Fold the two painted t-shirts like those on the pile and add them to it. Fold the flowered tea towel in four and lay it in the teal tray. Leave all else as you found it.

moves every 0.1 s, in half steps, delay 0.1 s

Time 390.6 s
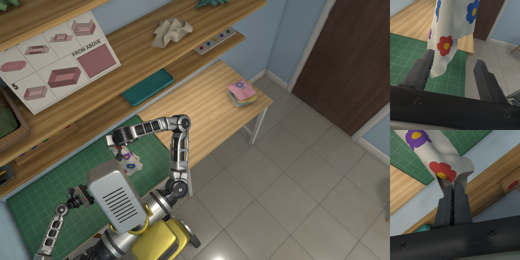C560 R399757385456585531412467466002e476746403 L370815354571521567569500428057e322807245

R510502524500520500500e513488492 L517498509
R510502524500520500500e511490494 L515500508500496500500
R510502524500520500500e511490494 L515500508500494500503
R511500522500520500500e509492493 L515502508500494500500
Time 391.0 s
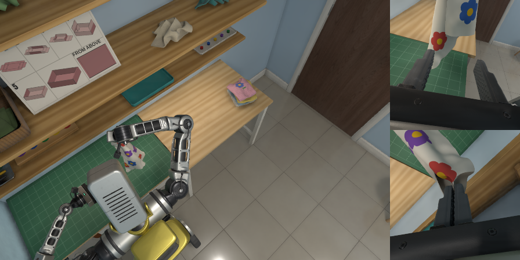C560 R402757391461585537408467479002e479744401 L374815355568521570572500430057e322806246

R511500522500520500500e507494495 L517500509500494500500
R510502524500520500500e509490493 L516500511500494500500
R510502524500520500500e512486490 L516500511500494500500
R509500520500518500500e507490493 L520502511500494500500
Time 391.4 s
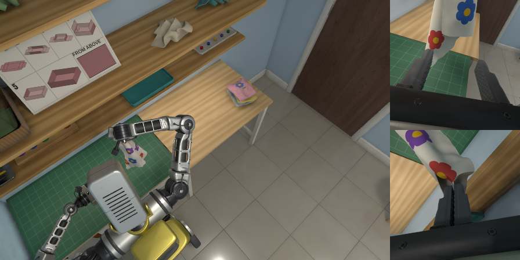C560 R404758396467585542406467494002e481742400 L377815358565521573575500433060e321806248

R505500517500518500500e501494496 L524502514500492500500
R505502517500518500500e499492496 L528502517500490500500e486470526
R506502515500516500500e503490494 L528502515500490500500e483456532
R504500511500512500500e503490494 L524500514500492500500e482446534
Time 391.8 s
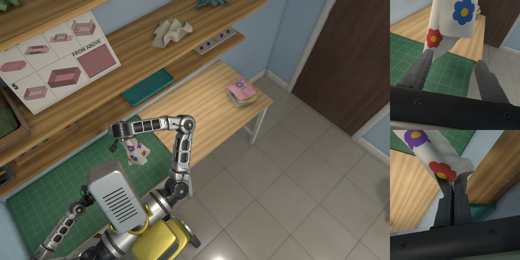C560 R405758400473585546406467506002e482740399 L383816361560521577579500438060e320802252

R503500509500510500500e501492494 L521500507e489462529
R502502511500510500500e501494494 L519502505500498500500e502510514
R504502511500512500500e503494494 L521502509500494500500e515560508
R506500513500514500500e501490494 L522502516500490500500
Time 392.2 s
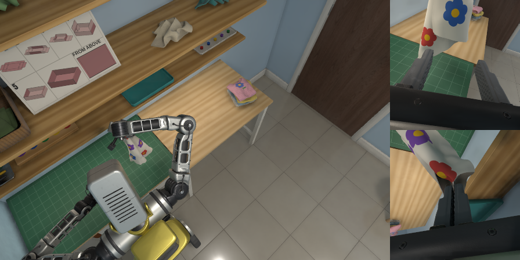C560 R406758402477585548407467513002e482738397 L387816363558521579580500440060e318797258

R506500515500516500500e501488492 L523502518500488500500
R506502515500516500500e501488492 L526502516500490500500
R506502515500516500500e499492494 L528502517500490500500
R508502515502516500500 L528502517500490500500
